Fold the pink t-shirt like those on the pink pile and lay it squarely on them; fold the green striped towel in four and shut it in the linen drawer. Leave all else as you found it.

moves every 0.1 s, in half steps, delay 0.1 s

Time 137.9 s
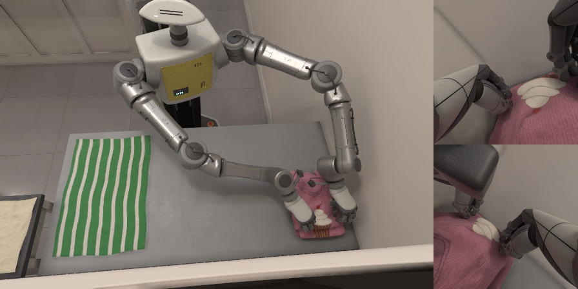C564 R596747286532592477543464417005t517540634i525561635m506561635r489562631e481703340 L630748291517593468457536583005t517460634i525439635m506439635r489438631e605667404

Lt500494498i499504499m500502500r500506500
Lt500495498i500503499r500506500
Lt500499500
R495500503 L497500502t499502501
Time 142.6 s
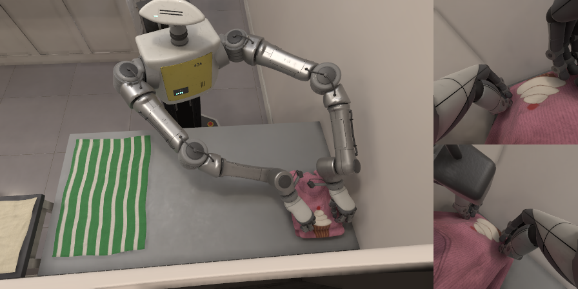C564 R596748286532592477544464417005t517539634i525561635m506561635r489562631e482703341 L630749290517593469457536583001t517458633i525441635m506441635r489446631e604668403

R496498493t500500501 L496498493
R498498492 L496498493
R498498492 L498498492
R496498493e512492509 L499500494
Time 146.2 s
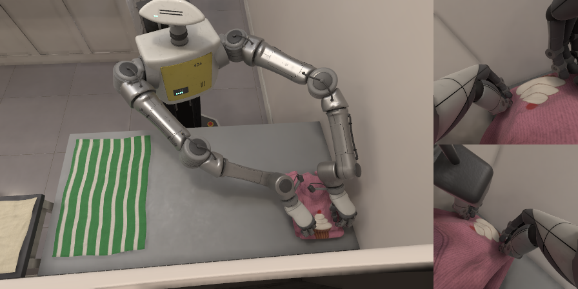C564 R596749282532592477543464417004t517540634i525561635m506561635r489562631e484700341 L630751286517593468457536583001t517458634i525442635m506441635r489446631e602670399

hold
hold
R496500500t500498500 L496502500
R496500498 L497500499
R495500496e511496510 L498500497
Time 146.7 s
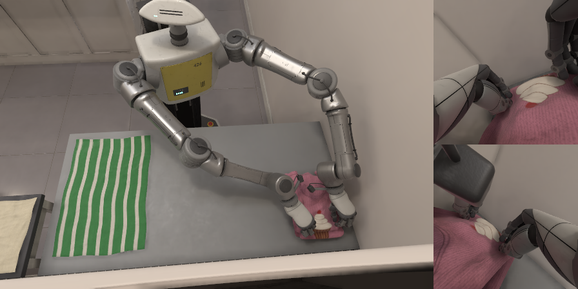C564 R596750282532592477543464417004t517541634i525561635m506561635r489562631e484700341 L630751286517593468457536583001t517458633i525441635m506441635r489446631e602670398

R497498495t500498501e512492512 L497500495
R496496493e513494511 L494502494
R496500493e513498513 L496500493
R496498493e513500513 L496500493
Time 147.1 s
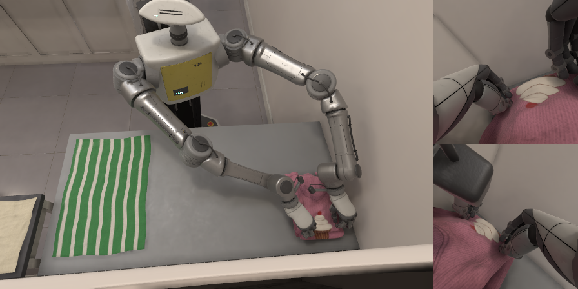C564 R596750281532592477544464417005t517540634i525561635m506561635r489562631e485698342 L630751285517593469457536583001t517458633i525441635m506441635r489446631e601671397

R496498493e514500515 L496500493
R495500496e514502512 L497500495
R495498496e514502512 L497500495
R495498496e513504513 L495502496
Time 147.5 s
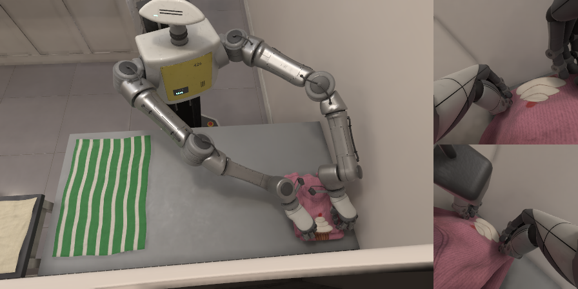C564 R596750279532592477544464417005t517539635i525561635m506561635r489562631e486696343 L631751284517593469457536583001t517458633i525442635m506441635r489446631e600671396

R496498498e513504513 L495500496
hold
hold
R494498501
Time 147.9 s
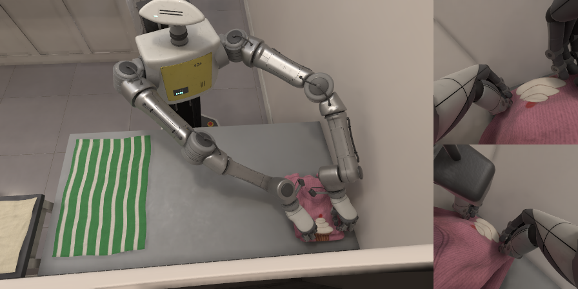C564 R597750278532592477544464417005t517539635i525561635m506561635r489562631e487696344 L631751282517593469457536583001t517458633i525442635m506441635r489446631e599672395

hold
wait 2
R494492501t500500499 L495492503
R495482503 L495484503
R495474503 L495476503
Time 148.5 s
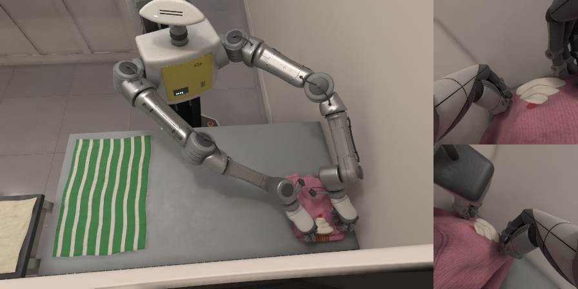C564 R597749278532592477543464417005t517539634i525561635m506561636r489562631e487695344 L631751282517593469457536583001t517458634i525441635m506441635r489446631e599672395

R494472506 L493472504
R494470506t500500501 L493468504
R494468506t500498501i500503500m500503500r500503500 L494466506
R494468506t499496500i500506500m500505500r500505500 L495464508t500501500i500498500m500498500r500497500
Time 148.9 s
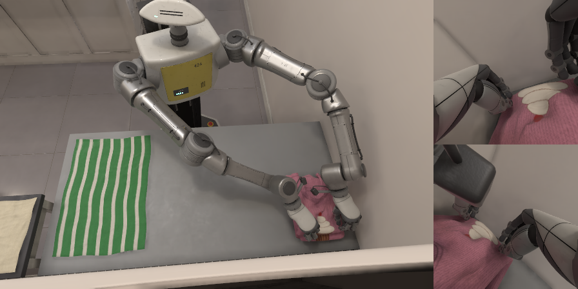C564 R597744278532592477543464417006t517539634i525561635m506561636r489562631e486691341 L631745282517593469457536583001t517459634i525441635m506441635r489446631e600669396

R494468506t500499500i500502500m500501500r500501500 L495464508r500494500
R494468506t500497500i500503500m500503500r500503500 L493466507t499506500i500494500m500494500r500492500
R493468507r500501500 L494468509t499503500i500497500m500497500r500493500
R494470513t499495500i500505500m500505500r500505500e501480497 L494468513t499505500i500495500m500495500r500493500
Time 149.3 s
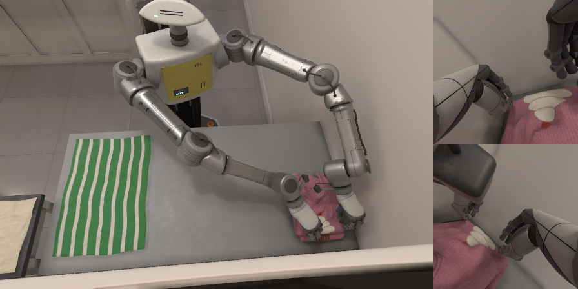C564 R597738279532592477543464417013t516536634i525565635m506565635r489566631e484687339 L630739283517593468457536583009t517462634i525437635m506437635r489439631e601665399

R493470516503500501500t500499500i500501500m500501500r500501500e503474498 L494470518501502502500t500502500i500498500m500498500
R492470521504502502500t499497500i500503500m500503500r500503500 L492470521504502502500t499505500i500495500m500495500r500494500
R491470527505502504500t500499500i500501500m500501500r500501500 L495470526507502503500t500502500i500498500m500498500r500497500
R491470531508502505500t499495500i500505500m500505500r500505500 L491470531507504503500t499505500i500495500m500495500r500495500
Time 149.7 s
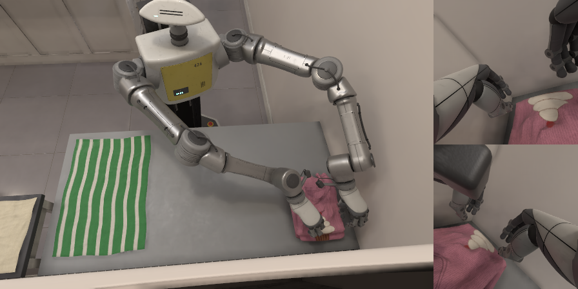C564 R596732282531593478543466416020t516533634i525569635m506569635r489569631e483681337 L630733286516594470457534584017t516466634i525433635m506432635r489432631e603661402

R489472535508504505500t500499500i500501500m500501500r500501500 L493472539509506504500t500502500i500498500m500498500r500498500
R489474544510504505500t499496500i500504500m500504500r500503500 L491472543509506504500t499505500i500495500m500495500r500495500
R489474547510504505500t500499500i500501500m500501500r500501500 L493474546510506505500t500502500i500498500m500498500r500498500
R487476548511504507500t499496500i500504500m500504500r500504500 L492474549512506504500t499505500i500495500m500495500r500495500
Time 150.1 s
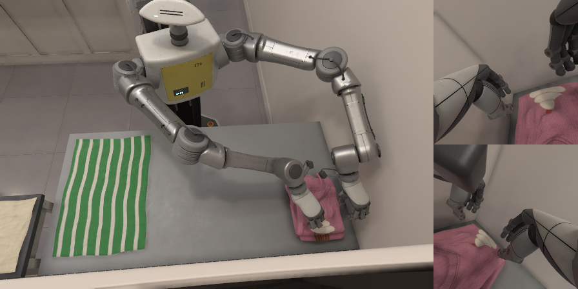C564 R594727290527595483542472414027t515529634i525572635m506572635r489572632e481674336 L630728294513596475459528587026t515470634i525428635m506428635r489427631e606657409

R488478549511504507500t500499500i500501500m500501500r500501500e507472507 L492478552513506506500t500502500i500498500m500498500r500499500
R486480551512504509500t499496500i500504500m500504500r500504500e508472509 L492478552513506506500t499505500i500495500m500496500r500496500
R486482551512504509500t500499500i500501500m500501500r500501500e506474510 L492482552513506506500t500502500i500498500m500498500r500498500
R486484551512504509500t499496500i500504500m500504500r500504500 L492484549513506506500t499505500i500495500m500495500r500495500
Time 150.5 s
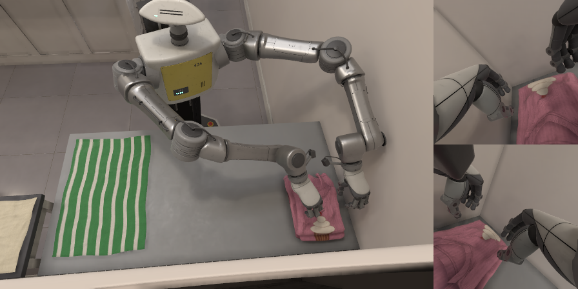C564 R592723300522597490541481411033t515526634i525575635m506576636r489576632e481667336 L629724304508598483462519591034t515474634i525424635m506424635r489424631e610654418

R488486549511504507500t500499500i500501500m500501500r500501500 L492486549513506506500t500502500i500498500m500498500r500498500
R489488547511504507500t499496500i500504500m500504500r500504500 L494488548513506506500t499505500i500495500m500496500r500496500
R489490544511504507500t500499500i499500500m500501500r500501500 L494490544512506504500t500502500i500498500m500498500r500498500
R489492540510504505500t499496500i500504500m500503500r500504500 L493492539512506504500t499505500i500496500m500495500r500495500
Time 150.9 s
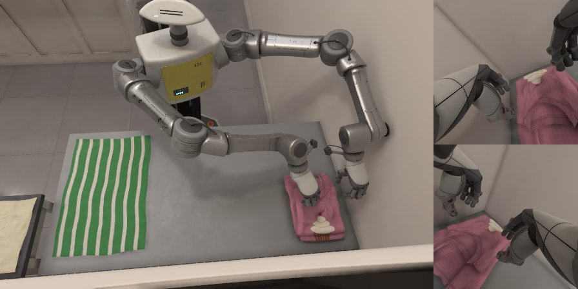C564 R590721310517599497539491408039t514523634i525579635m506579636r489579632e481663337 L627722314504600492466509593043t514479634i525419635m506420635r488419631e613653426

R490494534509504504500t499494499i500506500m500506499r500506500 L495494534509504504500t499506500i500494500m500494500r500494500
R492496521t499492499i500508500m500507499r500507500 L495496522i500495500
Rm500505500 L496496509
hold
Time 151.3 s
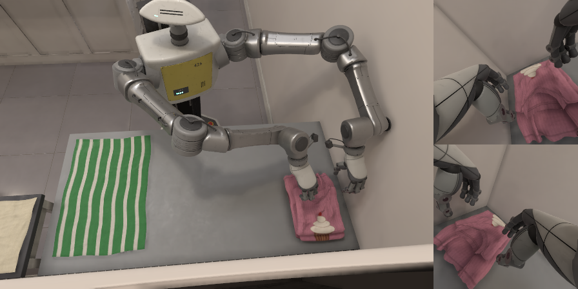C564 R589721315515599502537496407053t513517634i525585635m507585635r489586632e481661338 L627721320501600496468504595054t513484634i525414635m507414635r488413631e614652431

hold
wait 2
L498496501
hold
L497496499
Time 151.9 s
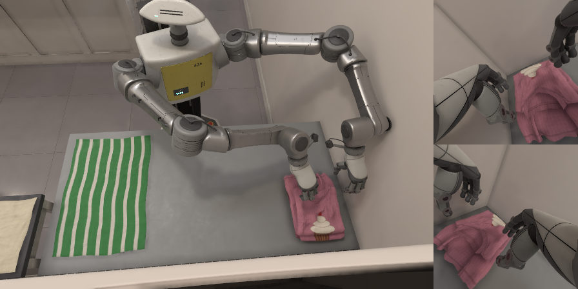C564 R589721315515599502537496407055t513515633i525587635m507586635r489587632e481661338 L627721320501600496468504595055t513485634i525414635m507413635r488413631e614652431

hold
hold
hold
R500506504497500499500t500501500i500499500 L498506501497502499500m500501500
R503514505495502499500t500502500i500498500m500499500r500499500 L501516502495502499500t500499500i500501500r500501500
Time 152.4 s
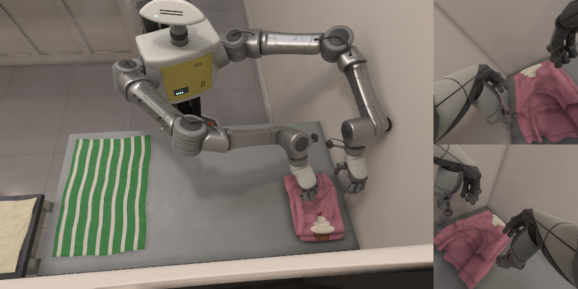C564 R589721315515599502537496407055t513515633i525587635m507586635r489587632e481661338 L627721320501600496468504595055t513485634i525414635m507413635r488413631e614652430

R506524506491504496500t500505500 L503524501492502498500t500496500i500502500e504516500
R507526503488504496500t500501500m500499500r500498500 L504528500489502497500t501491500i500504500m500501500r500503500e504516500
R506530506488504496500t500502500i500499500m500499500 L502528499488502496500t500498500i500502500m500502500r500502500
R507530507488504496500t500506500i500496500m500497500r500497500e521522515 L502530499488502496500t500496500i500503500m500502500r500503500
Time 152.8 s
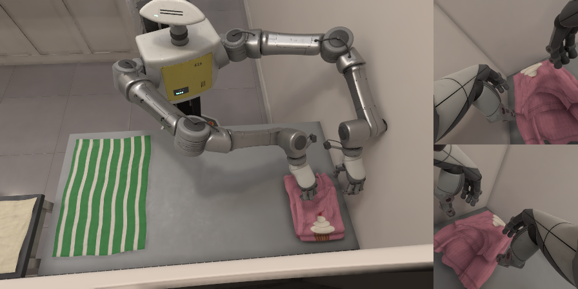C564 R591726316517598495535489407051t513518634i525585635m507585635r489585632e483664339 L629726319503599490470510595048t514479634i525416635m507415635r488415631e615654431

R507532507488504496500t500501500i500498500 L502532499488502496500t500502500i500501500m500501500r500501500
R509534506488504496500t500504500i500497500r500497500 L503534501488502496500t500500501i500502500m500503500r500503500
R507536503491504496500t500499500i500499500m500499500 L502534499489502497500t500497500i500502500m500501500
R505534504491502496500t500501500i500499500r500497500 L502534499491500496500t500499500i500501500r500501500
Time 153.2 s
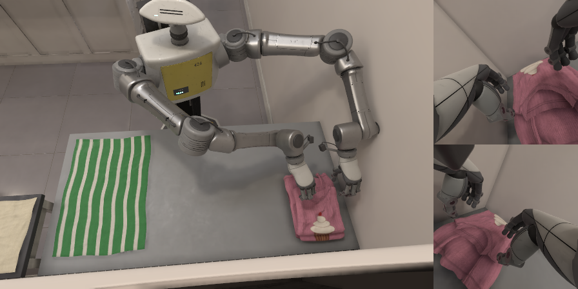C564 R593733317519597486531481407045t514521634i525582635m506583635r489582632e486668341 L629733318506598482472519594046t514480634i525418635m506417635r489418631e616657432

R505532504493502497500t500509499i500495499m500497499 L504534500493500497500t500499500i500502500m500503500r500502500
R505532504495502499500t500501500i500497500m500497500 L502532499495502499500t500496500i500502500m500501500r500502500
R501528502t500502500m500499500 L501530502t500499500i500501500r500501500
R503528501t500506499i500496500m500497500e509520506 L503530501r500501500
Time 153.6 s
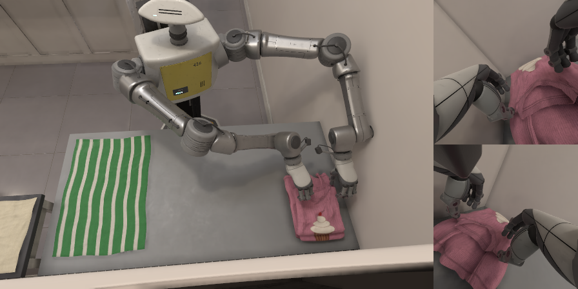C564 R594739317520596482530476407038t514525633i525578635m506580635r489580632e489674343 L630739317507597477473524593040t514476634i525421635m506419635r489420631e616661432

R502528499t500498500i500501500m500501500e509516506 L504530500i500501500m500503500
R502524499t499497501i500501500m500499500 L504528500m500503500
R501520497 L504526500500498500500
R502518496 L504524500
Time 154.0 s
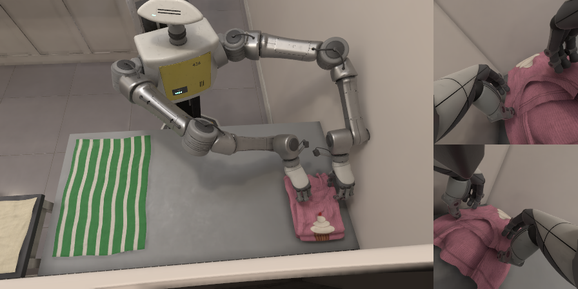C564 R594745317520596482530476408039t514524634i525578635m506579635r489580632e490677344 L630744317507597477473524593039t514477634i525422635m506421635r489420631e616664430

R502516496 L504516500
R502514499 L503514501
R500512500 L504514502
R500510500 L503512501
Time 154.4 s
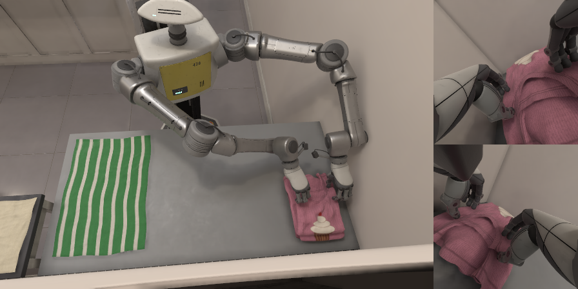C564 R594748316520596482530476407039t514523634i525578635m506579635r489580632e490680345 L630748317507597477472524593039t514477634i525422635m506421635r489420631e616666429

hold
L502506503
R503500501
hold
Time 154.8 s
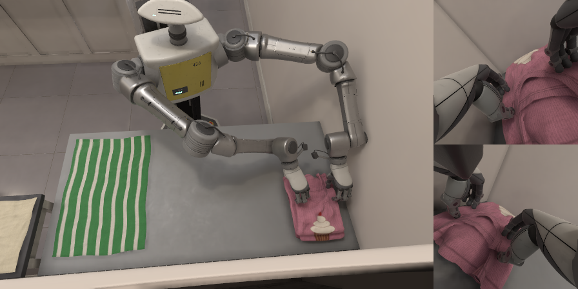C564 R594749316520596482530476408039t514523634i525578635m506579635r489580632e490681345 L630748316507597477472524593039t514477634i525422635m506421635r489420631e616666428

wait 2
R500500500t500499499
Le495492489
Le491480482
Rt500499500 Lt500501500e488474477
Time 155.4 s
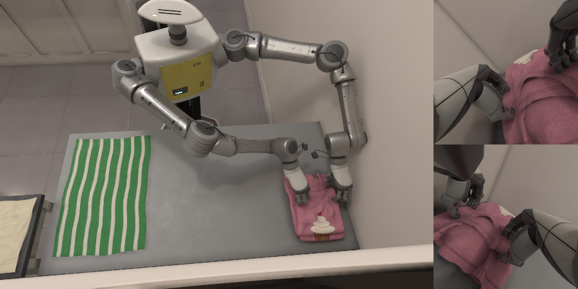C564 R594749316520596482529476408040t514523634i525578635m506579635r489580632e490681345 L630749316507597477472524593039t514477634i525422635m506421635r489420631e616665428

Rt500503500i500499500r500496500 Le490478483
Rt500508500i500496500m500498500r500494500 Le491482485
Rt500509499
Rt500506499i500496499m500498499r500496500
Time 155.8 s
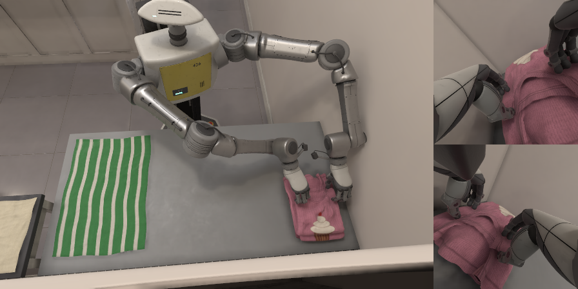C564 R594749316520596482529476407036t514525634i525577635m506578635r489576632e490681345 L630749316507597477473524593040t514478634i525422635m506421635r489420631e614660424

Rt500502500i500498500m500498500r500497500
Rt499499500r500497500 Lt500499500
Rt499498501i500501501
Ri500499500m500499500r500498500
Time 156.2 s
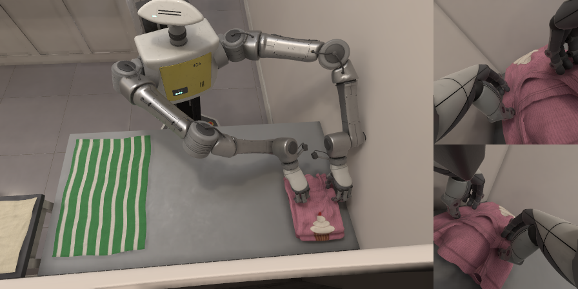C564 R594749316520596482529476407029t515529633i525574635m506575635r489571632e490681345 L630748316507597477473524593040t514478634i525422635m506421635r489420631e613659424

hold
Ri500499500m500499500r500498500 L504500507
R501500502m500499500 L506494510
R501502502501500502500 L507486512
L509482511500498500500
R500498504501500502500m500499500 L512482509502498499500
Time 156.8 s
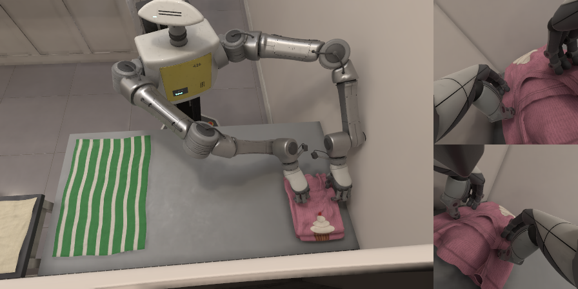C564 R594749315520596482530477407029t515528634i525573635m506574635r489569632e490681345 L629749317506597478473523593039t514477634i525422635m506421635r489420631e614658425

L516490507504498500500e512536512
R501502502503500501500 L519496505505498501500
R501500502500500500500r500499500 L499502503500500500500
hold
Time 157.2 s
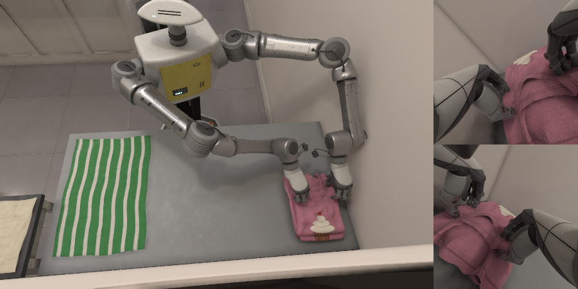C564 R594749316519597483530478407029t515528634i525573635m506574635r489569632e490681345 L629747317506598479473522594039t514477634i525422635m506421635r489420631e614659426

hold
hold
hold
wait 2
R502500499 L499504503501496497500
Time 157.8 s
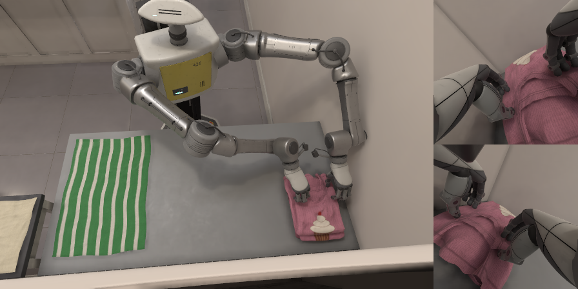C564 R595749316520597483530477407029t515528634i525573635m506574635r489568632e491681345 L629747317506598479473522594039t514477634i525422635m506421635r489420631e614659425

R502502499502500499500 L498500504501492495500e466444453
R499500498501498497500 L490494503502492492500e457436442
R493496500501498497500 L493488504504492491500e461450451
R494496501501498497500 L495488503504492491500e482482474
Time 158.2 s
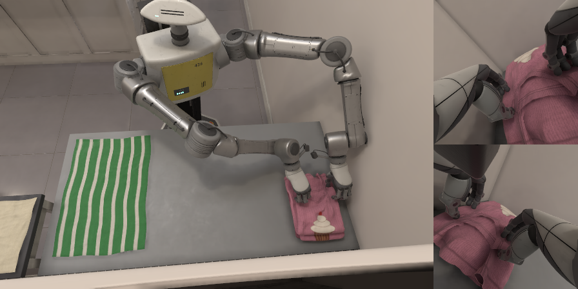C564 R596750316520597483530478407029t515528634i525573635m506573635r489568632e490681344 L630748318509598480470522593039t514477634i525422635m506421635r489420631e609650419

R498498501502500496500 L499494505502492492500
R500500500 L502498503503494493500
R500500500501500497500 L504500502503494493500e503514498
R497500499501498497500 L502498499504496495500
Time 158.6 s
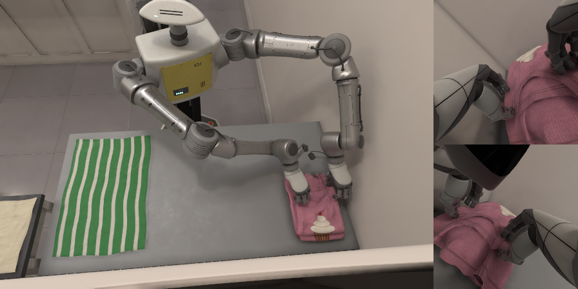C564 R595749315522596484530478407029t515528634i525573635m506573635r489568632e489681344 L631747318515597482467522592039t514477634i525422635m506421635r489420631e608648417

R495500499502498496500 L505502501504496495500e504518495
L504504500
R497500499 L503508501e505522497
R500500500501498497500 L499508498e505522497
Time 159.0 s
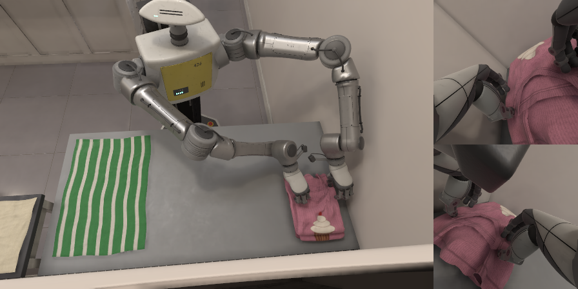C564 R595749315524596486531479407029t515528634i525573635m506573635r489568632e488682343 L632748318518597485465521591039t514477634i525422635m506421635r489420631e609651417

R498500501502498496500 L497508499e505522497
R497500499 L496510498e504522495
L495512496e503524493
Le503520493
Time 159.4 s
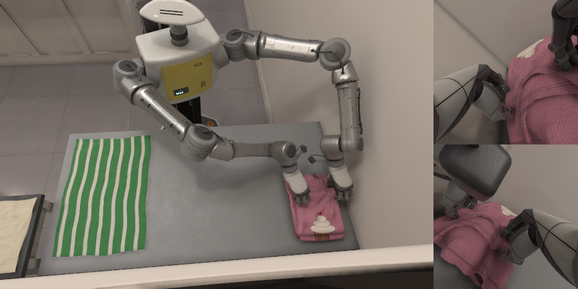C564 R595750315525596487531479407029t515528634i525573635m506573635r489568632e488682342 L633749317518597485465521591039t514477634i525422635m506421635r489420631e610654418

R498500501 L496502500500500500500
Li500499500
hold
hold
hold
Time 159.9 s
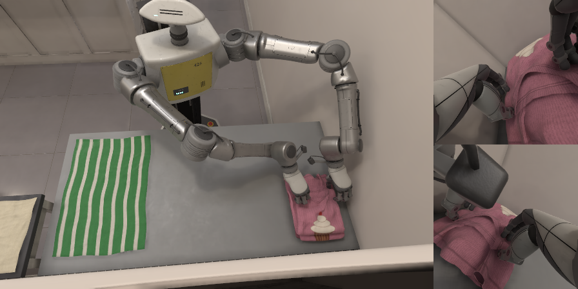C564 R596750315525596487531479407029t515528634i525573635m506573635r489568632e488682342 L633751317518597485465521591039t514477634i525421635m506421635r489420631e610656418

hold
R497498502499500498500t500504499i500498499m500499500 L496498505499500498500t500499500r500503500
R496498505498500497500t501509498i500495499m500497500 L494498506496500498500t501491499i500504500m500502500r500506500
R496498505496500498500t501517496i499491498m500495499 L494500506t502480495i499511498m500505499
R496498505t502524492i499487496m500493498 L494500506496500498500t503469490i499518495m500509497r500504500
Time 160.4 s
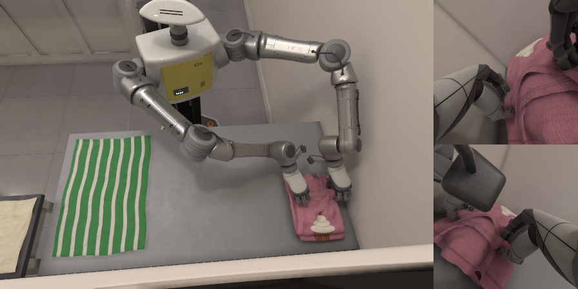C564 R595750315527595486531478407021t516533633i525569634m506572635r489568632e487682342 L632751317519597484465522591033t515472634i525423635m506423635r489425631e611656419

R496500505496500498500t502523491i498487496m500492497r500498500 L495500508496500498500t503471489i499518495m500510497r500503500
R496500505495500499500t500515494m500493498r500497500 L494500509495500499500t501481493i499513496m500508498r500504500
R497498507495500499500t500511496r500497500 Lt500489496m500506500r500504500
R497498507t500513495i499490497m500494499r500497500 L494498506496500498500t500489496i498513497m500506500r500505500
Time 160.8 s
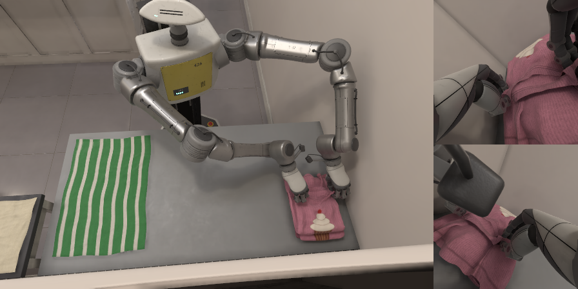C564 R595750316527595483531475408002t518546630i523563633m506566633r489566632e487683342 L632751318520596481465525590002t519451628i524433633m506432633r489429631e612657421

R494498506496500498500t500514495i499489497m500494499r500497500 L495498508496500498500t500489496r500504500
Rt501515494i499488496m500493498 L495500508496500498500t500488495i499514496m500507498r500504500
R496498505496500498500t501515494i499487496m499493498r500497499 L494500506495500499500t500488495r500504500
R497500507496500498500t501516493m499492497 L494500506t500486494i499515495m500507498
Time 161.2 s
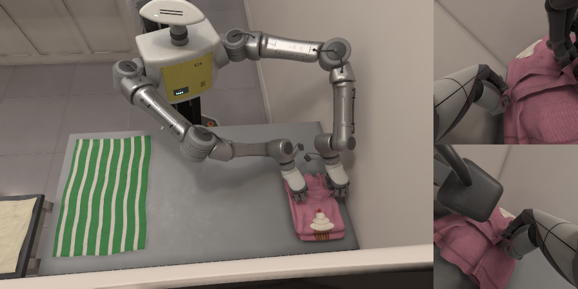C564 R595750316528594481530472409001t518547631i524563634m507565634r489563632e487683341 L632751319521595478466528590001t519451629i524434634m507434634r489435631e613659424

R495500508495500499500t501516493i499486495r500498500 L495500508496500498500t501484493i498516494r500502500
R496500505t501520491i499484494m500491497r500498500 L494498506496500498500t501483492i498517494m499508497r500502500
R495500503496500500500t502522489i498483493m500490496 L494500506496500498500t501481491i497518493m499509497
R498500504496500498500t502523489i497483493r500498500 L494498506495500499500t501481491r500502500
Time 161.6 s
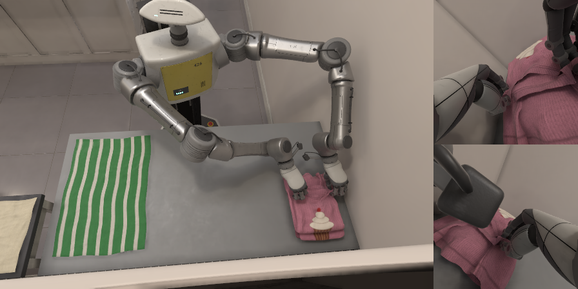C564 R595750317529593478530469410001t518546631i525562635m506564635r489561632e487683342 L631751320522594476466531589000t519451629i525435635m506435634r489438631e615661426

R498498504496498498500t502524489i497482493m500489496r500498500 Lt501480491i498519493m500509497
R497498502496500498500t502524489 L497498502497500499500t501480490m500509496
R496498500497500499500t502524488i498481492r500498500 L497500502497500499500t502479490i498520492m500510496r500501500
Rt502525487i497480492m499488495r500497500 L497500502t502479490i496520492r500502500
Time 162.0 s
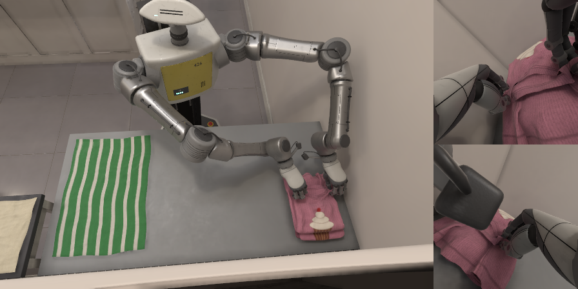C564 R595750317530592475530466411000t518547631i525563635m507564635r489559632e487684342 L631751320523594473466533588000t519450630i526435635m506436635r489439631e616663428

Rt502525487 Lt502479490
Rt502525487 Lt502479489i497521492
Rt503526487i498479491 Lt502479489m500510496
Rt503526487 Lt502479489
Rt503526487 Lt502478489m499510496r500501500
Rt503526487 Lt502478488i497522491
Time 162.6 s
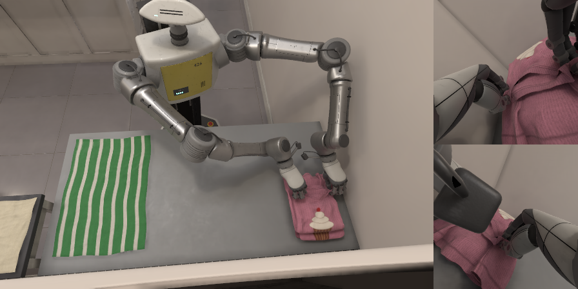C564 R595750317530592475530466411000t518546632i522563635m506562635r489557632e487684342 L631751320523593473466534588000t519450630i525435636m507437635r489441631e616663429

Rt503526487 Lt502478488m499510495
Rt503526487 Lt502478488
Rt503526487 Lt502477489m500510496
Rt503526487 Lt502477489i494520492
Rt503526487 Lt502477488r500501500
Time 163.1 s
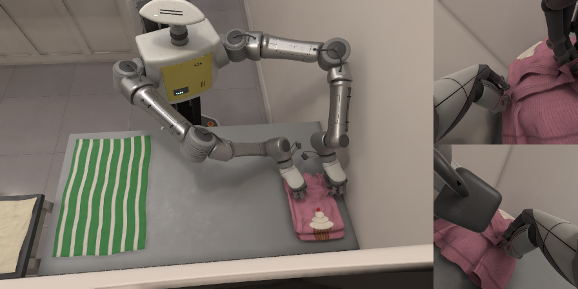C564 R595750317530592475530466411000t518546632i521563635m506562635r489557632e487684342 L631751320523593473466534588000t519450631i528436636m506437635r489442631e616663429

Rt503526487 Lt502477488i494522491m500511495
Rt503526487 Lt502476488r500501500
Rt503526487 Lt502476488r500501500
Rt503526487 Lt502476487
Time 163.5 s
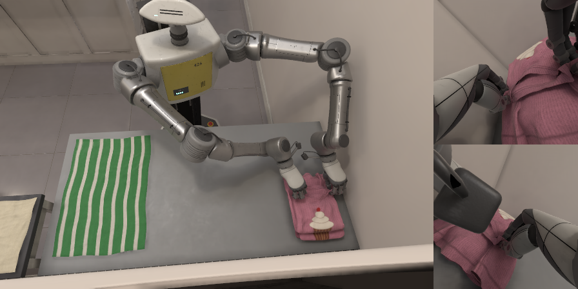C564 R595750317530592475530466411000t518546632i521563635m506562635r489557632e487684342 L631751320523593473466534588000t519450631i524435636m507438635r489443631e616663429

R498494501t503526487 L497494499t502476487m499511495
R497488499t503526487 L497488499t502476487
R496484498t503526487 L496484498t502476487
R496480498t503526487 L496480498t502476487
R498478497t503526487e502484503 L498478497t502476487i498523490
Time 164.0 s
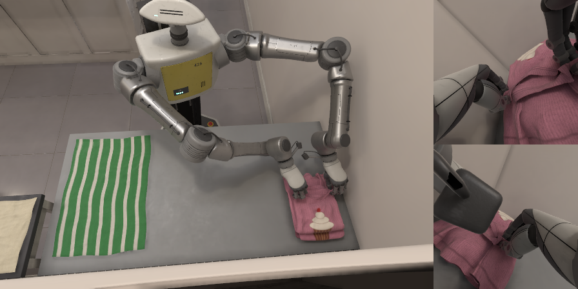C564 R595749317530592475530466411000t518546632i521563635m506562635r489557632e487683341 L631750320523593473466534588000t519451631i523435636m506439635r489444631e616662429

R498478497t503526487e502484503 L498478497t502476487
R498480497t503526487 L498480497t502476487
R496484498t503526487 L497484499t502476487
R496488498t503526487 L497488499t502476487
